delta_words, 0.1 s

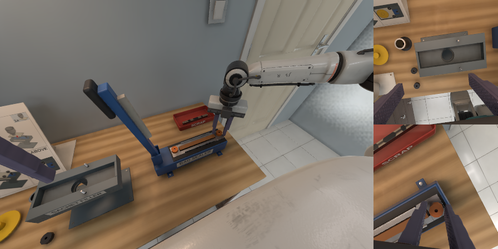R 143 424 353, 0 100 0, 97 0 -25, 35. L -338 247 66, 0 100 0, 91 0 41, 128. Base. Head -24 47. Camera 518, 0 73 68, 100 0 0

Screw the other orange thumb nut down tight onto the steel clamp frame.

R ccw 27 L right 0 B500500500 E499499
